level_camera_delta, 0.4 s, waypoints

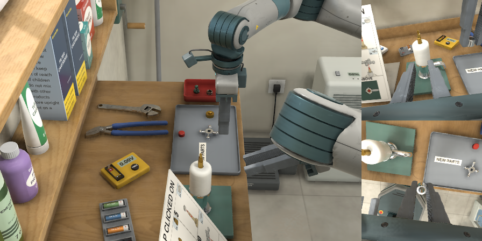R 97 751 917, 1 100 0, 5 0 100, 20. L 149 765 795, -91 42 4, 4 0 100, 26. Base. Camera 1775, -1 62 78, 100 1 0

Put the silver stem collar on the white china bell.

R451454404501500500480 L500500500500500500500 B500500500
